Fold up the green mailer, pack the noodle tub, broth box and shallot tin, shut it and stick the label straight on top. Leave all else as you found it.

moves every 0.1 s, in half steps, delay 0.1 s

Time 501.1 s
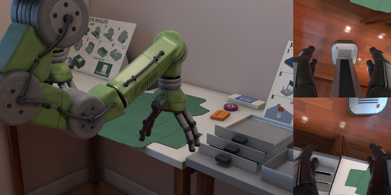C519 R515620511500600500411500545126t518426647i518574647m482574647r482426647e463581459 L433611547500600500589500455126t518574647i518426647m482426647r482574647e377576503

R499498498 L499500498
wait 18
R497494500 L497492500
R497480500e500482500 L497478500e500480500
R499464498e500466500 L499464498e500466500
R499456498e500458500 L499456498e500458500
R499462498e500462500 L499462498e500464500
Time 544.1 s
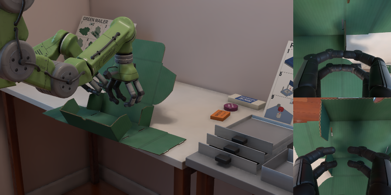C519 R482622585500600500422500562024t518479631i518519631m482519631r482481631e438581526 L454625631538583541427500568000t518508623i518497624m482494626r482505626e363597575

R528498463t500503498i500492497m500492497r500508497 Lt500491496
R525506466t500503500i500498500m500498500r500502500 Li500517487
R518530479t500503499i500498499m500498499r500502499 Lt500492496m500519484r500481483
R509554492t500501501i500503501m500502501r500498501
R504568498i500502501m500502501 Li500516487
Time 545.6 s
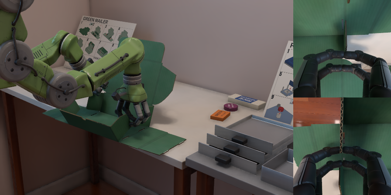C519 R488637578500600500422500562000t518492632i518507632m482507631r482493632e438587521 L454626632538583541427499568000t518509620i518498622m482494624r482506625e363597575

R503518512t500506494i500489492m500490492r500510492 Li500512491
R504524515t500507495i500489493m500489493r500511493
R504530515t500507496i500489494m500488493r500511494
R503538512m500489494r500510495 Lt500493499i500513491m500517487r500483487
R502542511 Lt500491499i500514491m500518488r500482487
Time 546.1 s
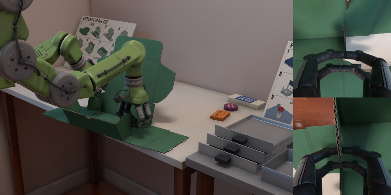C519 R489641581500600500422500562000t518492629i518506629m482506629r482495628e439587523 L453626631538583541427500568000t518509621i518498622m482494624r482506624e363597575

R500542507 Lt500490498i500516490m500519487r500481486
R498538503 Li500517489m500520487r500480486
R496530499 Lt500503508i500496507m500496506r500503506
R497520498 Lt500502508i500497507m500497506
Lm500499504r500501504
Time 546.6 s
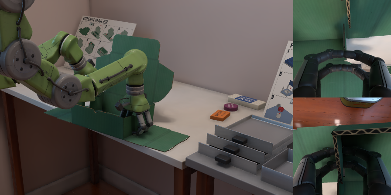C519 R490648582500600500422500562000t518492629i518506629m482506629r482495629e440588524 L454626631538583541427500568000t518508626i518496627m482492629r482507629e363597575

Lt500500505m500502502r500498502
Lt500499503i500499503r500497500
Lm500503500
Lt500499503
hold
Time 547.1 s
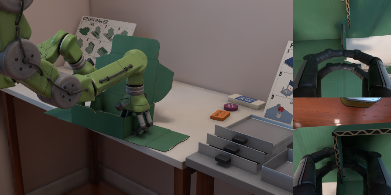C519 R490648582500600500422500562000t518492629i518506629m482506629r482495629e440588524 L454625631538583541427500568000t518506628i518495628m482493631r482507631e363597575

Lt500499503i500501502r500497499
Lt500499502i500499502
L496514502499500502500t500505503i500495502m500496499r500504499
L467496490493502510500t500513503i500488502m500490499r500510499
L433476479487506518500t500519503i500481502m500485499r500515499
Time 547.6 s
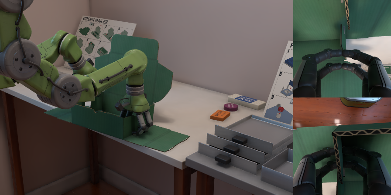C519 R490648582500600500422500562000t518492629i518506629m482506629r482495628e440588524 L451625630536585539427499569004t518510630i518490630m482490630r482510630e362597575

L406474475480508527500t500517502i500486501r500513500
L390488480474512535500t500507500i500493500
R497516498 L384504501473522540500t500500499i500499500
L388514523474534538500
L393528539474546535500
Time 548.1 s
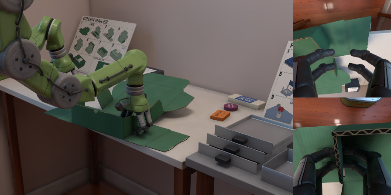C519 R490648582500600500422500562000t518492629i518506629m482506629r482495628e440588524 L422623628515598516441495581030t518523631i518477631m482478630r482522631e357593575

L396544542474550531500
L406562519480540523500
L415572486489524514500
L428576453497512508500
L440576437
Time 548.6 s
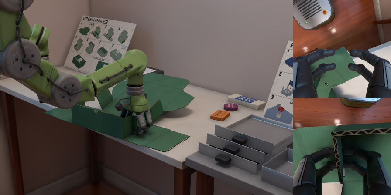C519 R490648582500600500422500562000t518492629i518506629m482506629r482495628e440588524 L400637630501600500467500594030t518523630i518477631m482478630r482523631e353592574

L465578454
L489576482
L504556501
L515532506
L530512510
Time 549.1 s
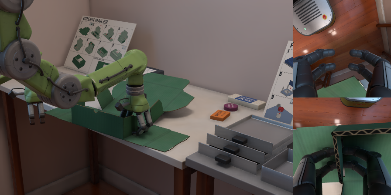C519 R490648582500600500422500562000t518492629i518506629m482506629r482495628e440588524 L394654622500600500468500595030t518523630i518477631m482478630r482523631e344596564

L541496516500500500500
L529462514500510500500
L510430510500520497500
L506418502499530494500
L514422498500536493500
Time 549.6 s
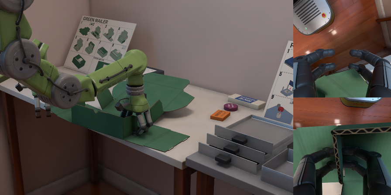C519 R490648582500600500422500562000t518492629i518506628m482506629r482495628e440588524 L401643625502600500480500598030t518523630i518477631m482478630r482523631e349594569

L519432494503538492500
L523440490504538495500
L528446486505538496500
L532450484507540498500r500499500
L534456481508540496500
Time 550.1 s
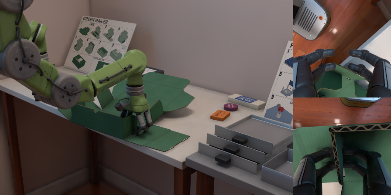C519 R490648582500600500422500563000t518492628i518506628m482506628r482495628e440588524 L407628623508600503514496599030t518523630i518477631m482478630r482523631e350590570

L537464480508538496500
L540474480508538499500
L541480478510538500500
L544484475511536498500
L546486475513536500500
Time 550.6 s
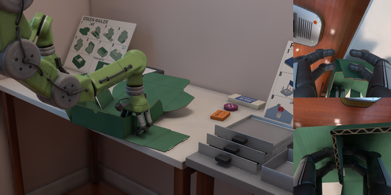C519 R490648582500600500422500563000t518492628i518506628m482506628r482495628e440588524 L416621618511599508544488589030t518523630i518477631m482478630r482522631e352588571

L545490477513538500500
L541492478511538498500
L531498486510536497500
L523502492508536496500
L517504500506538495500
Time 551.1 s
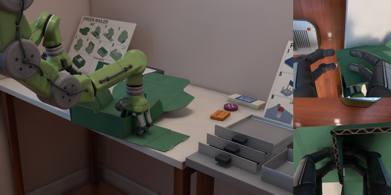C519 R490648582500600501422500562000t518492628i518506628m482506628r482495628e440588524 L427619613516598514572479566030t518523630i518477631m482478630r482522631e354588571

L515506506506538495500
L516508509506538495500
L517508510506538495500
L517510510505538496500r500501500
L517510510506538495500
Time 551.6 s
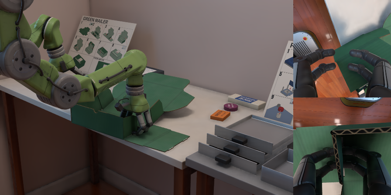C519 R490648582500600501422500562000t518492628i518506628m482506628r482495628e440588524 L431621615524596512588473539030t518523630i518477631m482478630r482521630e354589571

L516508509508538493500r500502501
L516508509509536494500
L518508509509536494500
L518508509509536494500r500503501
L518508509510536493500
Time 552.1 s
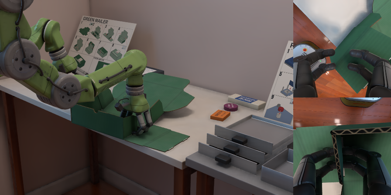C519 R490648582500600500422500562000t518492628i518506628m482506628r482495628e440588524 L436623618534594508594466502030t518523630i518477631m482478630r482521630e354590572

L518510509510538493500
L518508509511538496500
L518506509512536497500r500504502
L522506507512534497500
L522508507512536497500
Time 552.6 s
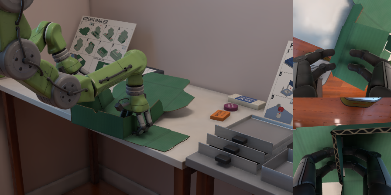C519 R490648582500600500422500562000t518492628i518506628m482506628r482495628e440588524 L440624620541591505587463467030t518523630i518477631m482478630r482521629e356590574

L524508508512536497500r500505503
L522508507514534498500
L520514510517532500500r500505503
L519524514520526503500
L518534516527512508500
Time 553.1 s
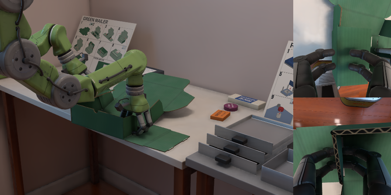C519 R490648582500600501422500562000t518492628i518506628m482506628r482495628e440588524 L446627622543590504572469438030t518523630i518477631m482478630r482524630e359590576

L518542516534496511500
L517552518538488513500
L517550518536486509500r500499503
L510530510524492505500r500497501
Lr500495500
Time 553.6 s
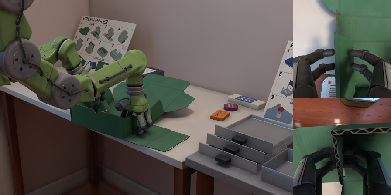C519 R490648582500600501422500563000t518492628i518506628m482506628r482495628e440588524 L450636626535589529577491436030t518523630i518477631m482478630r482528633e360592574

L499504502503498500500r500494499
L499502502i500501500r500494499
Lr500493498
hold
R495510496t500511494i500483489m500483489r500517489 L501506506506500499500t500496500i500505499m500504500r500496497
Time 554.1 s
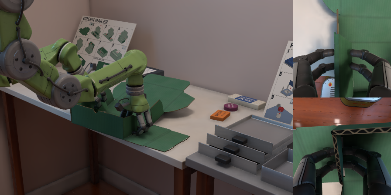C519 R490648582500600501422500563000t518492628i518506628m482506628r482495628e440588524 L450637627534588532577493437030t518523630i518477631m482478630r482526633e360593574

R495502496t500516489i500475481m500475480r500525481 L502516514514496501500i500501500r500497498
R497496498t500517488i500474479m500475479r500525479 L503524520519492502500m500505500
Rt500517488m500474479r500526479 L502524517518492503500t500498500m500505500r500499499
L500518513513494502500t500498500i500499500m500499500
L498510506509496502500t500500499i500505498m500504498r500495498
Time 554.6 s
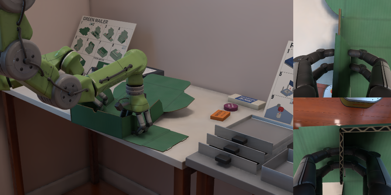C519 R490648582500600500422500562000t518493628i518506629m482506629r482495628e440588524 L451641631531585543580501440024t518519631i518479631m482482631r482525631e360594573

L498504503505498504500t500491494i500517491m500516491r500483492
R498498499 Lt500484490i500527483m500526483r500472484
Lt500482488i500526482m500528480r500470481
Lt500484491i500521487m500524485r500474484
L500496497m500523485
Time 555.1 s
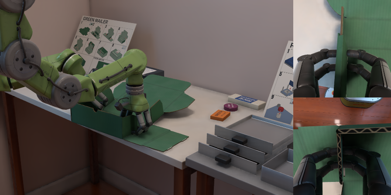C519 R490648582500600500422500562000t518493628i518506629m482506629r482495629e439588524 L451642632529584546581504441012t518515628i518487627m482487627r482518629e361594573

Lt500485490
hold
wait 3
R498498496 L497498498
R496496495
L497498498
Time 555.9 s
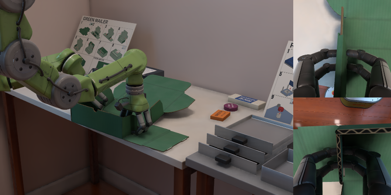C519 R489647582500600500422500562000t518493628i518506629m482506629r482495629e439588523 L451642631529584546581504441012t519515629i518487627m482487628r482518629e361594573

hold
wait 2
L497496500
L497496500501498498500
hold
L498498499
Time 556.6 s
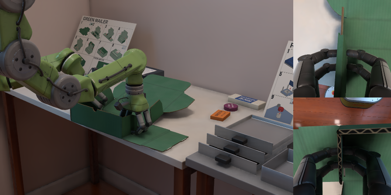C519 R489647582500600500422500562000t518493628i518506629m482506629r482495629e439588523 L450641631530584546581504441011t519515629i518487627m482487628r482518629e360594573

R498500499
hold
hold
R498498499 L500498500
hold
L498496499
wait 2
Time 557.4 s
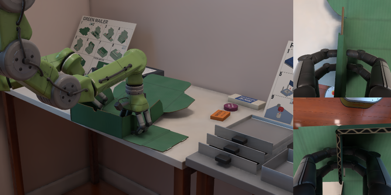C519 R489647582500600500422500562000t518493628i518506629m482506629r482495629e439588523 L451641631530584546581504441011t518515629i518488627m482487628r482517629e360594573

Lt500485488m500523485
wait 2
L498504499t500488491i500516491m500519490r500481488
L498512499t500492494i500511495m500513494r500486492
L497516500t500494495i500507497m500510496r500489494
L497518500t500496496i500505497m500508497r500492495
Ri499473478m500473478 L494522501t500497497i500504498m500506498r500493496
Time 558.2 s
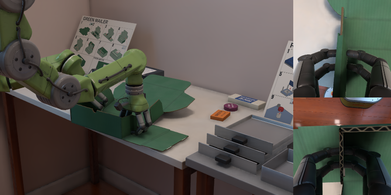C519 R489647582500600500422500562000t518493628i518506629m482506629r482495629e439588523 L451642631530583547581503442012t518515628i518487628m482487628r482518629e361594573

L492528501i500503499m500505499r500495498
L490532503t501498499i500502500m500504499r500496499
L490534503t500499501i500503499m500505498r500495499
L489532502i500503499
Lt500499501i500502499r500496499
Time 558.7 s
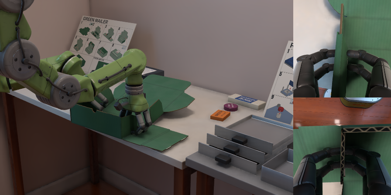C519 R489647581500600500422500563000t518493629i518505629m482505629r482495629e439588523 L451644631530583546581503442014t518516628i518486628m482486629r482519628e361594573

Lm500505498
L489530502
Lt500499500m500504498
hold
L490528503r500496500
L499518502502504501500
L507506498
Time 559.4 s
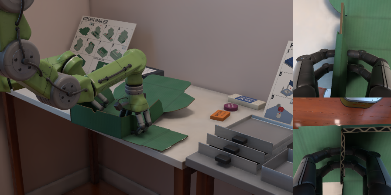C519 R489647581500600500422500563000t518493629i518505629m482505629r482495629e439588523 L451644631529584546581504442015t518517628i518486627m482486628r482519627e362594574

L507496498501504498500
L503488500502504497500
L498488499502504497500
hold
Ri499474477
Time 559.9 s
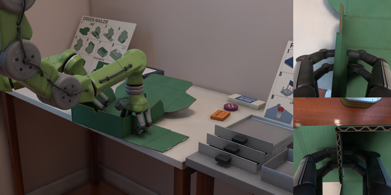C519 R489647582500600500422500562000t518493629i518505629m482505629r482495629e439589523 L452642631530584545580504440016t518516629i518485628m482485629r482519629e362594574

Lr500495498
Lt500497499i500506497m500509496r500492496
R500498500 L500498500500500500500t500491495i500515491m500517489r500483490
L500496500t500485490i500524483m500526481r500475482
L500494497t500486491r500477484
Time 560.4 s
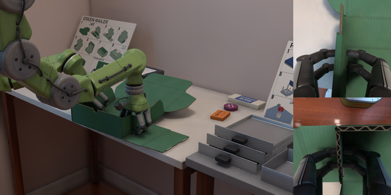C519 R489647582500600500422500562000t518493629i518505629m482505629r482495629e439588523 L452642631530584546580504440013t518515628i518486628m482486629r482517628e362594574

L498496496501502498500i500521485r500479486
R497498500 Li500521485
L500496497
hold
Ri499473477
Ri499473477
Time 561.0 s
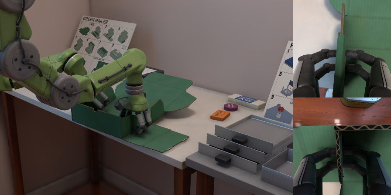C519 R489647582500600500422500562000t518493629i518505629m482505629r482495629e439589523 L452642632529584546581505441009t518513628i518488627m482487628r482514627e362593574

Ri499473477
Ri499473477
Ri499474477 L500496497
Ri499474477
Ri499474477 L500494497
Ri499473477
Ri499473477
Ri499473476
Rt501517487i499473476 L500496497500502497500
Ri499474476
Ri499474476
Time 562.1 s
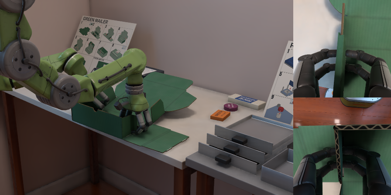C519 R489647582500600500422500562000t519493629i518505629m482505629r482495629e439589523 L452641632529584547581505441009t518513628i518488627m482487628r482514627e362593574

Ri499474476
Ri499474477
Ri499474477
Ri499474477 L500494497
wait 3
L498504496t500491494i500516490m500520486r500484489
L498512496t500495496i500511493m500515490r500490493
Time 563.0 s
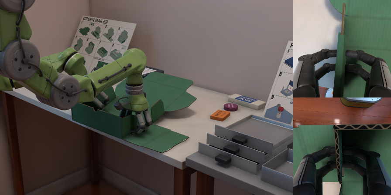C519 R489647582500600501422500562000t520493629i518505629m482505629r482495629e439589523 L452641632529584547581505441009t518513628i518488627m482487629r482514627e362593574

L497516498t500498498i500507496m500511493r500494496
L497516500t501500499i500505498m500508495r500496497
L496518499t501501500i500503498m500506496r500497498
L493522500t500501500i500501499m500505497r500498499
L493526500t500502501m500504497r500499500
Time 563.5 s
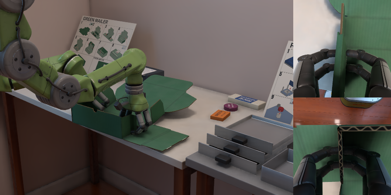C519 R489647581500600500422500562000t520493629i518505629m482505629r482495629e439588523 L452644632530584546580504441012t519515628i518487628m482487628r482516626e362594574

L492530501t500501500i500501499m500503498r500499501
L492530501t500501500i500501500m500503499r500499501
Li500501500m500503500r500499501
Li500500501
Lm500502499r500499500
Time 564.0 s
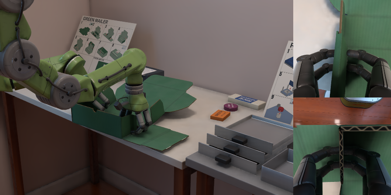C519 R489647581500600500422500562000t520493629i518505629m482505629r482495629e439588523 L452644631528585545581504441015t518516628i518486628m482486629r482518628e363594574

Lt500501501
hold
L493524502r500499500
L498512499504506495500
L505500494504508495500t500501500i500499500m500501500r500501501
L506490495i500501500m500503500r500500501
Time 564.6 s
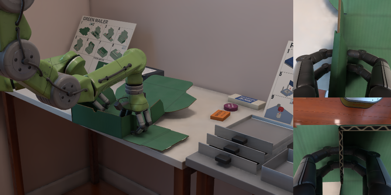C519 R489647581500600500422500562000t520493629i518505629m482505629r482495629e439588523 L453644631528585545580505440017t518517629i518484629m482484629r482518628e364594574

L502484497502506494500i500502499m500504499r500499500
L500484497t500499500i500503498m500505498
hold
L498496496
hold
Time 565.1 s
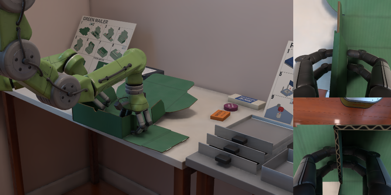C519 R489647582500600500422500562000t520493629i518505629m482505629r482495629e439588523 L453642631531584545578504438018t518517629i518482630m482483630r482519629e362594574

Lt500499499i500506497m500508496r500496498
L498498499501500498500t500492495i500515491m500517490r500486492
R498496499 L498496499t500486491i500524483m500526482r500477485
L500494497t500486492i500525482m500527480r500478485
Lt500491495r500484490
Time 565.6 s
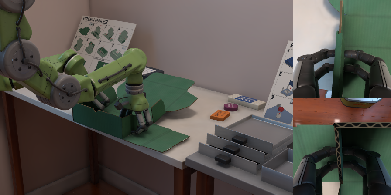C519 R490646581500600501422500562000t520493629i518505629m482505629r482495629e439589523 L453642631530584546579505439005t518509625i518488628m482487629r482509624e363593574

Lt500493496i500521484r500487493
hold
L501494496500502497500
Rt498517487i501474477 Li500522483
Ri501474477 L501496496m500524480
Rt499517487i501474476
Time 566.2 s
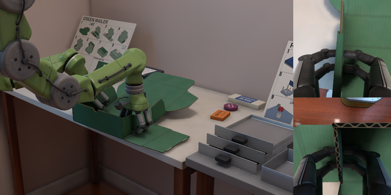C519 R490647581500600501422500562000t519493629i518505629m482505629r482495629e439589523 L453642631529584546579506439005t518509625i518488628m482487629r482509624e363593574

Ri501474477
Ri501474477 L500498497t500496498i500517487m500520484r500492496
L500504497t500499499i500514490m500516487r500495498
L500510497t500501500i500511492m500514489r500498499
L500514497t500502501i500509493m500512491r500499501
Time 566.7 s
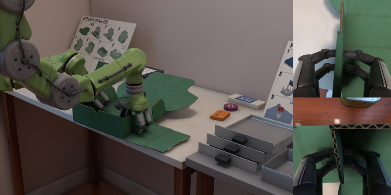C519 R489647581500600501422500563000t517493629i518505629m482505629r482495629e439589523 L453643631530584546579505439005t518509625i518488628m482488629r482509625e363594574

L497516498i500508494m500510492r500500501
L496522499t500502501i500506495m500509493r500500501
L494526501t500501501i500505496m500508494
L493528500t500501501m500507495r500500501
L492530501t500501501i500505497m500507496r500499499
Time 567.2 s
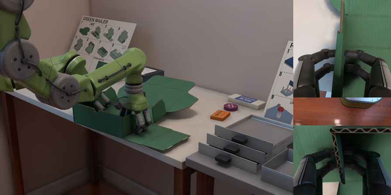C519 R489646581500600500422500562000t517493629i518505629m482505629r482495629e439588523 L454644631529585545579505440008t518512626i518488628m482488628r482512626e364593575

L492530501
Li500504497m500507496
hold
Li500504498
Lm500506497r500499500
hold
L498522496
L511510488502506494500
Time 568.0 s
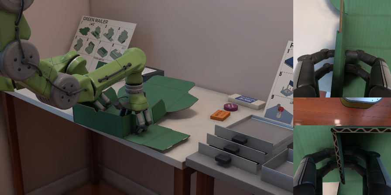C519 R489646581500600500422500562000t517493629i518505629m482505629r482495629e439588523 L454644631528585545580506440010t518513627i518487627m482487628r482513626e365593575

L517498488t500501500i500504498m500506497
L512488491503506492500t500501501i500502500m500503499r500500501
L505486494t500502503i500499502m500499501r500502503
L499488494t500502503i500499502m500498501r500502503
Lm500499501r500502503
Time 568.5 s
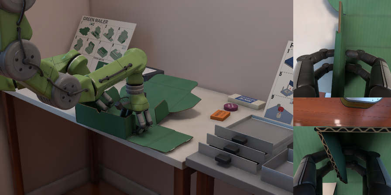C519 R490647582500600500422500562000t517493629i518505629m482505629r482495629e439588523 L456642630531584545578504438015t518515630i518484631m482484631r482515630e364593574

Lt500501501
hold
Lm500502499r500499500
Lt500495500i500501499m500501499
R498498499 L500498497500500500500
